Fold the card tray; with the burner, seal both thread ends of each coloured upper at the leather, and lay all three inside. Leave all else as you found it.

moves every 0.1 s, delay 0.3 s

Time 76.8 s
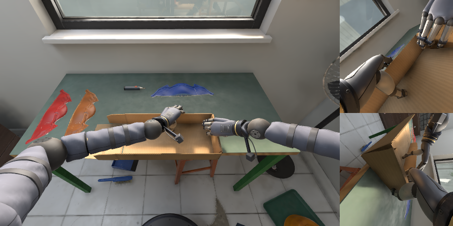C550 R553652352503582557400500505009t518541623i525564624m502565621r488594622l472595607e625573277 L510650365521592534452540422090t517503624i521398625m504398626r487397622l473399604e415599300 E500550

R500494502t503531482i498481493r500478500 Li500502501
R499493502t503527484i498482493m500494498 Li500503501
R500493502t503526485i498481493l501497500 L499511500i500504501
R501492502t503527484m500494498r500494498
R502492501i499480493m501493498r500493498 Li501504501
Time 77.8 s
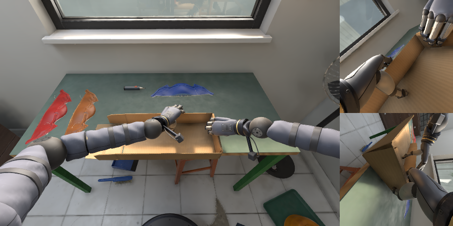C550 R554650352503582557400501504004t518545622i521563625m504565624r487565622l473566609e625571277 L510649365521592533451539422089t518503624i521401626m504398626r487397622l473399604e415599300 E500550

hold
Li499507502
hold
Lt499501500i499508502
R501497501t500526486i497482494r500495499l499497499
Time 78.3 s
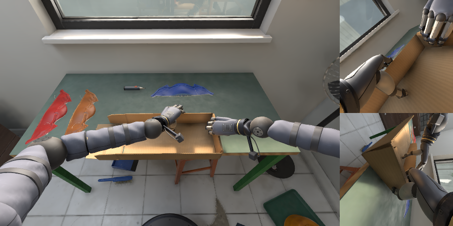C550 R554650352503582557400501504004t519545622i523563625m505565624r488565622l472565610e625571276 L510649365521592534452540422090t519503624i522399626m504398626r487397622l473399604e415599300 E500550

R500500500500500505500t499522489i498485495m499494498r500496499
R500504501500501509500t499519491i498486495m499495498 Li500506501
R501507502501502510500t499517492i499488496m500497499r500497499l500498500 Lt499501500
R501509502501501510500t499516493i499490496m500498499e500524485 Li500505501
R502513501500501510500t499515493i499491497r500497499 Lt499500500i500503501
R502517502499501509500t500514494i499492497r500497499 Lt499501500i500502501
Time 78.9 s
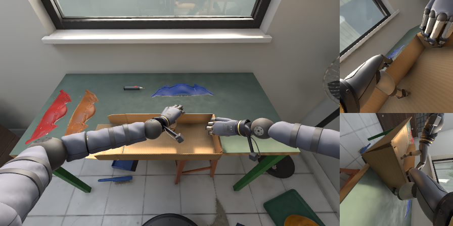C550 R554651352498582557400495504005t518544623i522562625m504564624r488565622l471565609e625572276 L510650365521592534452540422090t519504624i521401626m504398626r487397622l473399604e415599299 E500550

R502520501499501506500t501513495i499494498m500498500l501495499 Li501501500
R502522501m500499500r500497499 Li501501500
R502523501t503515494i499494498r501496499l502495499 Li501500500
R502525501l502496499 Lt499502500
Li500499500
